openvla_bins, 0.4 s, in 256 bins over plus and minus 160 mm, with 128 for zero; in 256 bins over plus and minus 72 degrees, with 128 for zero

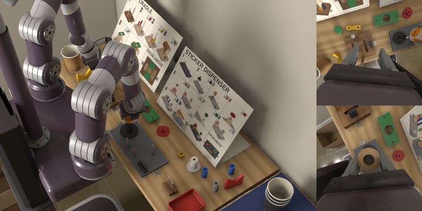R -113 34 1765, -13 27 95, 95 -23 20, 55. L -227 -142 1833, 35 57 75, 13 76 -64, 60. Base. Camera 1504, -1 -65 -76

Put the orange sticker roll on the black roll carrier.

126 144 149 128 128 127 122 128 128 128 128 128 128 163 128 128 128
